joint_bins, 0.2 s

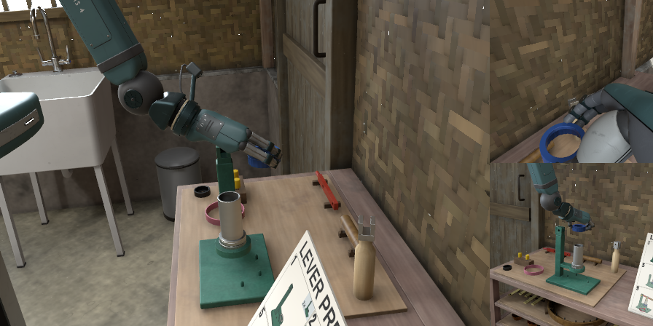R joints 1 35 122 -35 62, 654 30 248, 53 52 -67, 70 -71 0, 53, tips 15 11 124, 24 79 125, 6 79 125. Torso joints 750. Base. Camera 761 -727 584, -16 89 -42, 99 15 -7

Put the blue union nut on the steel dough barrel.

139 123 147 113 128 101 128 128 128 128 128 128 128 128 128 128 128 128 128
